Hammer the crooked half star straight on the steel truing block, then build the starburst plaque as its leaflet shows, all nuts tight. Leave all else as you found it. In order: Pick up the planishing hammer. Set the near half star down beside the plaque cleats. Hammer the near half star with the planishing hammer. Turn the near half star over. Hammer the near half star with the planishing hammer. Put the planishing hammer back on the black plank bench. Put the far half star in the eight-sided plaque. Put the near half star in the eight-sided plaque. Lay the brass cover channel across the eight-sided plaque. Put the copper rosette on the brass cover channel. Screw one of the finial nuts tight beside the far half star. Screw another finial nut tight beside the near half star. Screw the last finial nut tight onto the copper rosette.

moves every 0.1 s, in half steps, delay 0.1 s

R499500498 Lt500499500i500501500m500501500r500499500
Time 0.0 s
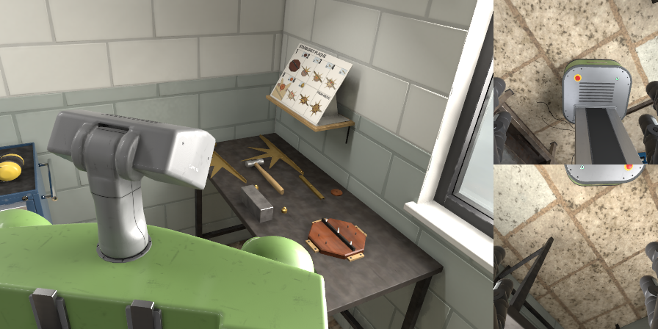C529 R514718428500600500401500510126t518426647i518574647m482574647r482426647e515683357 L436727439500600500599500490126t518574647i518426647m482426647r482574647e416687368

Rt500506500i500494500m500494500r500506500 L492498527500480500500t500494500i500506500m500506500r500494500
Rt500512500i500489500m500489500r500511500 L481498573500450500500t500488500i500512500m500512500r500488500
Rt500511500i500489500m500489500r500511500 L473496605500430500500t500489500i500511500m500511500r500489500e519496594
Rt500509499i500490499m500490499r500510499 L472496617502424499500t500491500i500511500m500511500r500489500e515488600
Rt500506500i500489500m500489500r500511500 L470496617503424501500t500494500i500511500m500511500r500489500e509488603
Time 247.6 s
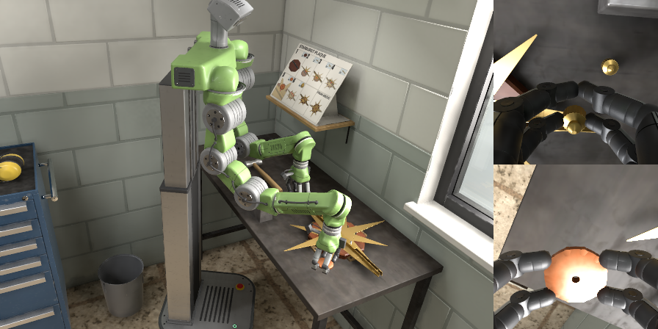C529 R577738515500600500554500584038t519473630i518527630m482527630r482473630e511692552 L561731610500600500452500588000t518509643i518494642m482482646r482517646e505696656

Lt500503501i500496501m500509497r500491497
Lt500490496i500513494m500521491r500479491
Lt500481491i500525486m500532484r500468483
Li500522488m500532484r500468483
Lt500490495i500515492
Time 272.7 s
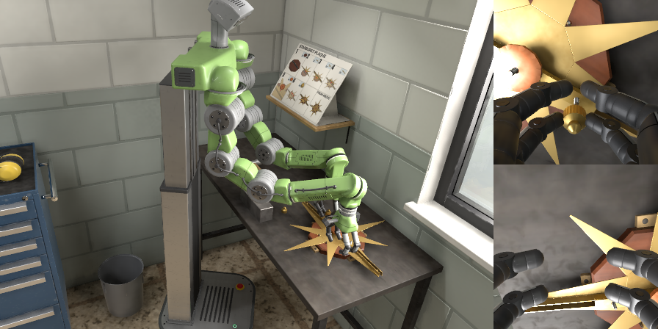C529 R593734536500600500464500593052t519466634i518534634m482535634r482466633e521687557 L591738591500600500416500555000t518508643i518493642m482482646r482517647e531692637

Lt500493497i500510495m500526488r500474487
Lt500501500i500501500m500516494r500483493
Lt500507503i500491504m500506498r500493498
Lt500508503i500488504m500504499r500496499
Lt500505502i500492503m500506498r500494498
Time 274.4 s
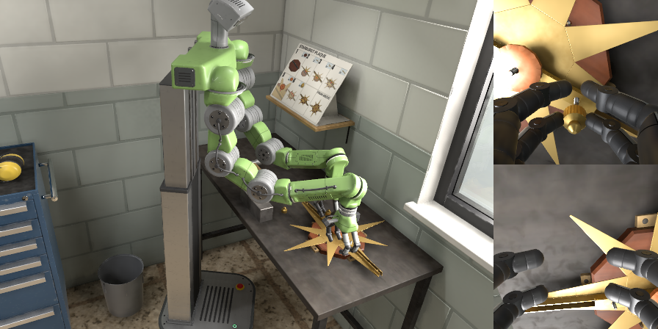C529 R593734536500600500464500593052t519466634i518534634m482535634r482466633e521687557 L591738591500600500416500555001t518509643i518492642m482482647r482517647e531692637

L496500502t500495497i500508496m500524489r500476488
L496504500t500502500i500498501m500515494r500485494
L494506501t500509504i500489505m500504499r500496499
L494506501t500508503i500489505
L494508501t500502501i500496502m500509497r500491497
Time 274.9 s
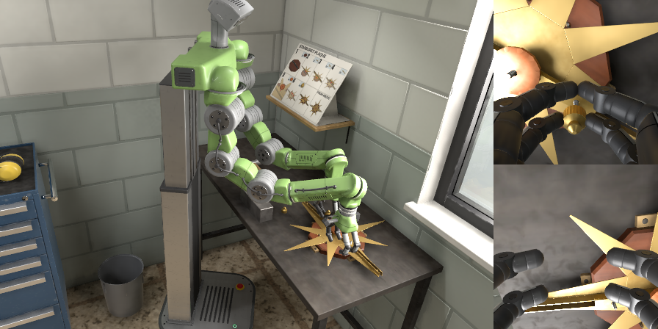C529 R593734536500600500464500593052t519466634i518534634m482535634r482466633e521687557 L590739591500600500416500555002t518510643i518493642m482482646r482517646e531693637

L496508500t500490496i500513494m500521491r500479491
L498508501t500481491i500525486m500532484r500468483
L499508503m500532484r500468483
L499510503t500491495i500513493m500529486r500471485
L496510502t500498499i500503499m500520492r500480492
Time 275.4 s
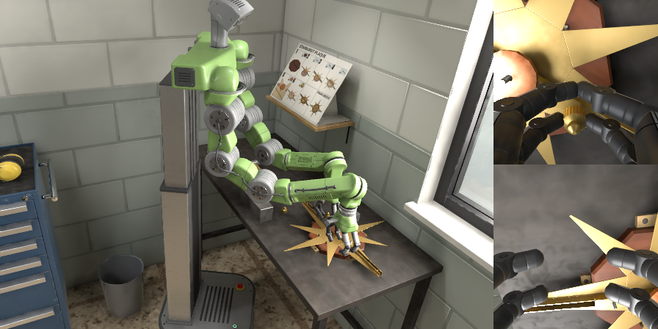C529 R593734536500600500464500593052t519466634i518534634m482535634r482466633e521687557 L590742590500600500416500555000t518506642i518496641m482482646r482516646e530693637

L496508502t500505502i500493503m500510497r500490497
L498508501t500509503i500488504m500504499r500496499
L498506501i500490504
Lt500497499i500504498m500515495r500485494
Lt500485493i500520490m500526488r500473487
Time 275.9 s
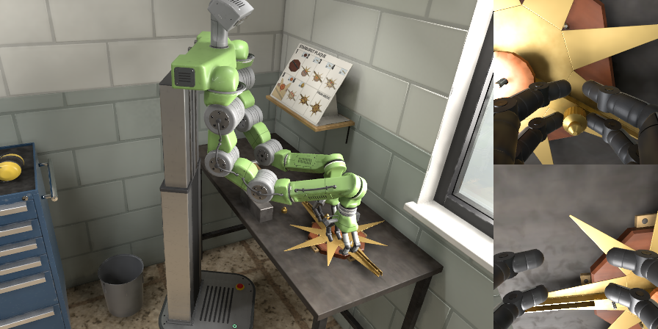C529 R593734536500600500464500593052t519466634i518534634m482535634r482466633e521687557 L590744590500600500416500555012t518514645i518486645m482482646r482518647e530694637

Lt500482491i500525486m500532483r500468483
Lt500488494i500517491m500531484
L495500504498510501500t500495498i500507497m500523490r500476489
L491500510500550500500t500502501i500497502m500513495r500486495
L488500514500592500500t500509503i500488505m500504499r500495499
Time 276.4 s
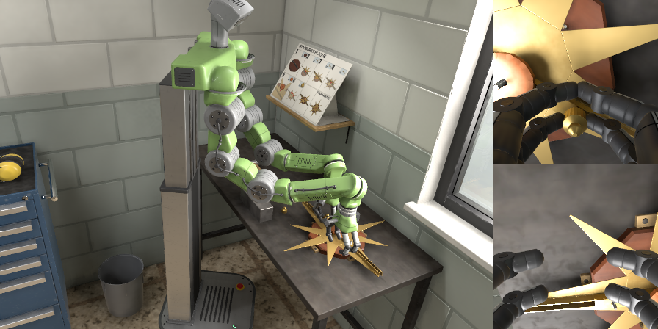C529 R594734536500600500464500593052t519466634i518534634m482535634r482466633e521687557 L590744590500600500418500557000t518507642i518496640m482483646r482517646e530694637

L490500517500612500500t500508503
L493502520500616500500t500501501i500499501m500511497r500489497
L496502521500616500500t500489496i500516493m500523491r500476490
L501500522500616500500t500481491i500526486m500532484r500467483
L504500520500616500500i500520488
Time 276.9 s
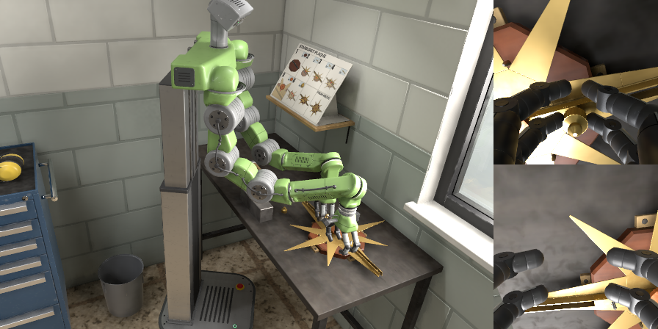C529 R593734536500600500464500593052t519466634i518534634m482535634r482466633e521687557 L588744594500600500497500600002t518510644i518492643m482483646r482517646e527695640

L508500518500616500500t500492496i500511494m500526488r500473487
L511500515500616500500t500500499i500501500m500517494r500482493
L514500512502614499500t500507502i500491503m500507498r500492497
L517500508502616499500t500508503i500488504m500504499r500495499
L518500506500616500500i500491504
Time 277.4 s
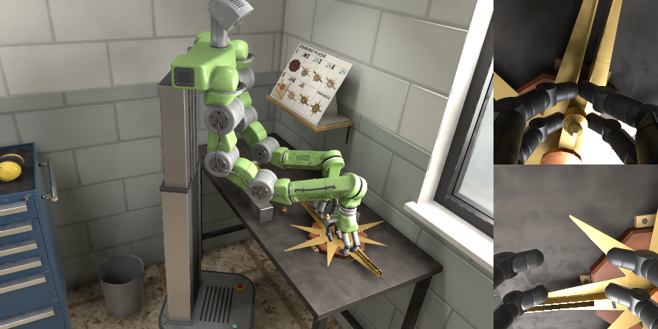C529 R593734536500600500464500593052t519466634i518534634m482535634r482466633e521687557 L590744598500600500579500562000t518508642i518495641m482483646r482517646e528694642

L518500501500614500500t500494498i500507497m500517494r500482493
L516500497499614498500t500484493i500522489m500528487r500471486
L515498494499616498500t500482491i500525487m500532484r500468483
L514498492499614498500t500489494i500516491
L511498489499614498500t500496498i500506498m500523491r500478490
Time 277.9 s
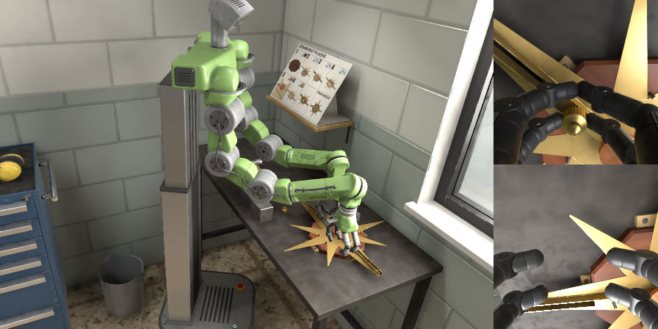C529 R594734536500600500464500593052t519466634i518534634m482535634r482466633e521687557 L595745598500600500589500454000t518506642i518496640m482482646r482516646e531690641

L509498485499616498500t500503501i500496502m500513496r500487495
L504498483500616500500t500509503i500488505m500504499r500496499
L502498484500614500500i500489504
L497498484499614498500t500501500i500499500m500512496r500489496
L493500483499616498500t500488495i500516493m500524490r500477490
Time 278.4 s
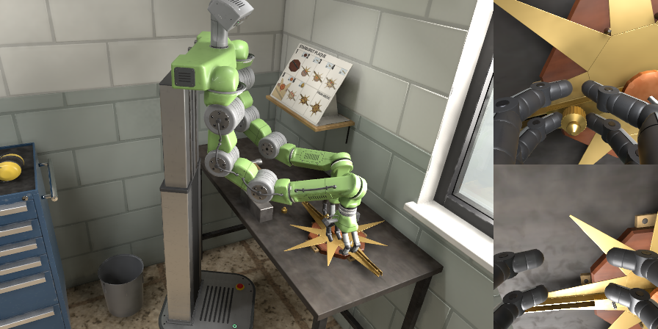C529 R593734536500600500464500593052t519466634i518534634m482535634r482466633e521687557 L597744594499600500505500400011t518514645i518487645m482481647r482517647e534685638

L489498485499614498500t500481491i500526486m500533483r500468483
L488498488500614500500t500486493i500520489
L485498489500614500500t500493496i500511494m500528487r500474487
L484498494500604500500t500499500i500501500m500519493r500483493
L489498496498564501500t500507503i500491504m500508498r500493498
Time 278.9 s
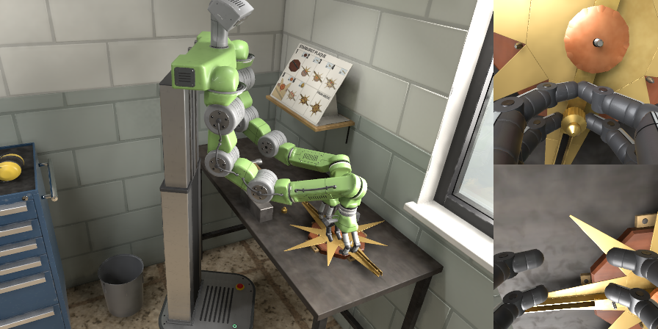C529 R593734536500600500464500593052t519466634i518534634m482535634r482466633e521687557 L595745591500600500423500437000t518507642i518496641m482482646r482516646e533683636

L496498500498524501500t500509503i500488504m500505499r500496499
Lt500506502i500491503
Lt500494497i500508496m500518493r500483493
Lt500483493i500522489m500529486r500471486
Lt500483492i500524487m500533484r500468483
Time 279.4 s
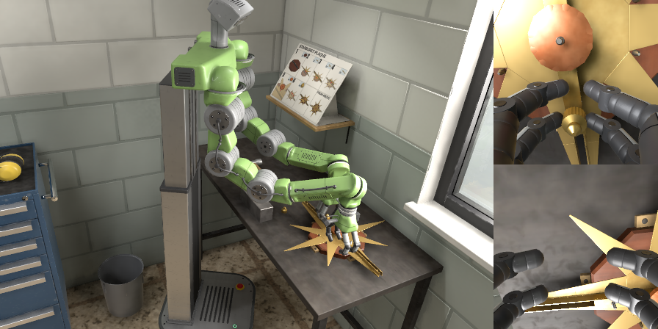C529 R593734536500600500464500593052t519466634i518534634m482535634r482466633e521687557 L594745590500600500404500471009t518513644i518488644m482481646r482517647e532683636

Li500516492m500532484
Lt500494497i500510495m500527488r500473487
Lt500499499i500503498m500521491r500480491
Lt500511502i500489503m500506497r500495497
Lt500520504i500478506m500494500r500507500
Lt500518504i500479506m500493501r500509501
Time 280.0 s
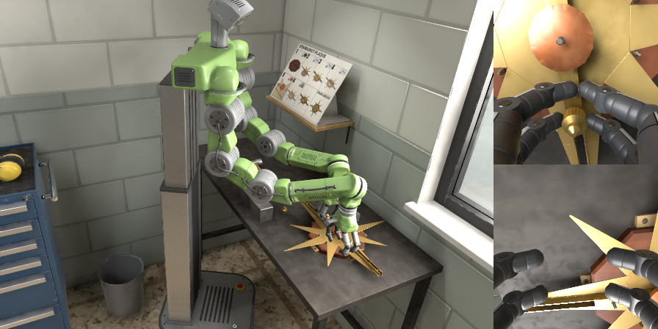C529 R593734536500600500464500593052t519466634i518534634m482535634r482466633e521687557 L594745590500600500404500471007t518513643i518490642m482481646r482517646e532683636

Lm500492501r500510501
Lt500503501m500496501r500505501
Li500499500m500499500r500501500
Lt500499500
hold
L499500503500494500500
L504498505500458500500t500499500i500501500
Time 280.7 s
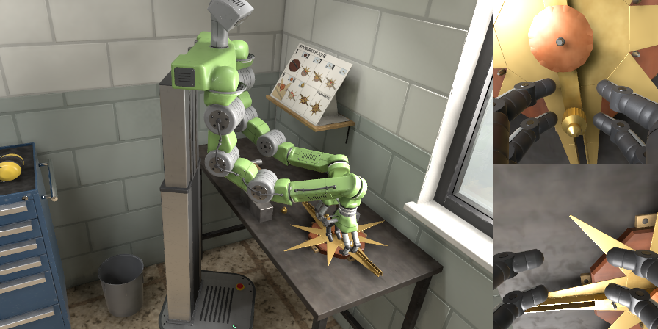C529 R593734536500600500464500593052t519466634i518534634m482535634r482466633e521687557 L594745590500600500404500471037t519527647i518473647m482474647r482526647e532683636

L510498509500412500500
L512498512500388500500
L511498515500382500500
L506498519500380500500
L500498520499382498500
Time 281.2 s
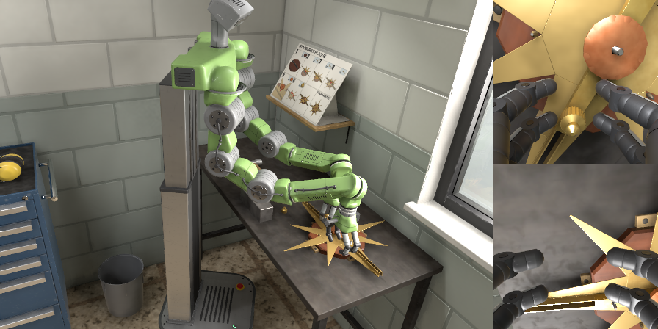C529 R593734536500600500464500593052t519466634i518534634m482535634r482466633e521687557 L596745591500600500440500420036t519526647i518474647m482474647r482526647e534684637

L493498518499382498500
L487500516500380500500
L488500512501380502500
L488500507500382500500
L488498503500382500500
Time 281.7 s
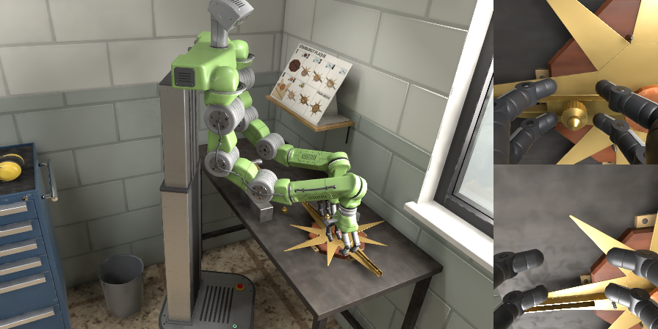C529 R593734536500600500464500593052t519466634i518534634m482535634r482466633e521687557 L595745596500600500551500414035t518526647i518474647m482474647r482526647e531688639

L487498499500382500500
L489498496500382500500
L491498495500382500500
L496498495500382500500
L500498496500380500500
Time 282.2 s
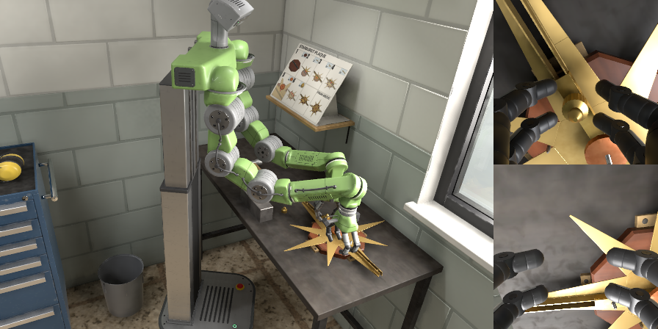C529 R593734536500600500464500593052t519466634i518534634m482535634r482466633e521687557 L593745595500600500600500503035t518526647i518474647m482474647r482526647e530691639

L503498497498382501500
L504498498498382501500
L507498501498382501500
L507498506500380500500
L506500508500380500500
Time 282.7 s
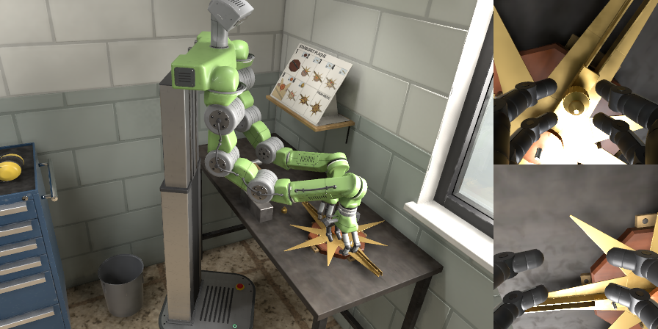C529 R594734536500600500464500593052t519466634i518534634m482535634r482466633e521687557 L594744594500600500554500584035t518526647i518474647m482474647r482526647e531692638

L505500511500382500500
L504498514500382500500
L500498515500380500500
L494498518499380498500
L490498517499382498500
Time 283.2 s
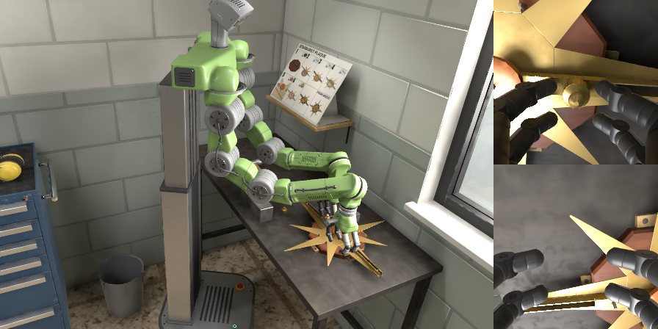C529 R593734536500600500464500593052t519466634i518534634m482535634r482466633e521687557 L595744596500600500442500582035t518526647i518474647m482474647r482526647e532693639

L486498513500382500500
L484498509498386501500
L489498505500426500500
L493500503500470500500
hold
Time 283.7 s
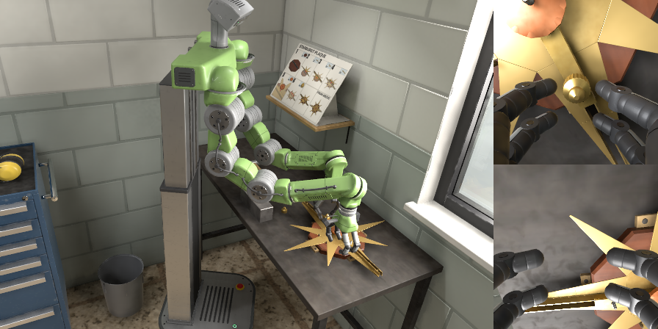C529 R593734536500600500464500593052t519466634i518534634m482535634r482466633e521687557 L593744599500600500400500500035t518526647i518474647m482474647r482526647e529696641

hold
Rr500500501
Rt500496504i500504503m500504503r500496504
Rt500485510i500516510m500516510r500484511
Rt500471512i500525512m500524512r500476512
Rt499469508i500528508m500528508r500472508
